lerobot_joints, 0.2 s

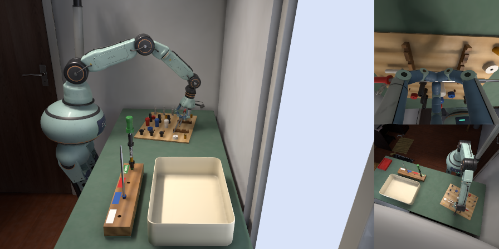R joints -11 59 69 5 59 136, 558 136 69, -22 4 -98, -60 -79 10, 2, tips 0 -7 132, 5 3 132, -13 7 132. Torso joints 319. Base. Camera 528 -1519 776, 3 91 -41, 100 -2 3
{"j1.pos": -11.3, "j2.pos": 59.2, "j3.pos": 69.4, "j4.pos": 4.8, "j5.pos": 59.1, "j6.pos": 136.0, "grip.pos": 2, "thumb_x.pos": 0.0, "thumb_y.pos": -6.7, "thumb_z.pos": 131.6, "index_x.pos": 5.2, "index_y.pos": 2.7, "index_z.pos": 132.0, "middle_x.pos": -13.3, "middle_y.pos": 7.0, "middle_z.pos": 131.5, "t1.pos": 319.2, "forward.pos": 0.0, "left.pos": 0.0, "turn_left.pos": 0.0}

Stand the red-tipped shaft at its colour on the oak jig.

{"j1.pos": -9.5, "j2.pos": 50.1, "j3.pos": 79.9, "j4.pos": 5.4, "j5.pos": 54.5, "j6.pos": 128.2, "grip.pos": 0, "thumb_x.pos": 0.0, "thumb_y.pos": 1.4, "thumb_z.pos": 125.4, "index_x.pos": -7.8, "index_y.pos": -4.3, "index_z.pos": 121.0, "middle_x.pos": -1.2, "middle_y.pos": 0.2, "middle_z.pos": 123.4, "t1.pos": 319.2, "forward.pos": 0.0, "left.pos": 0.0, "turn_left.pos": 0.0}
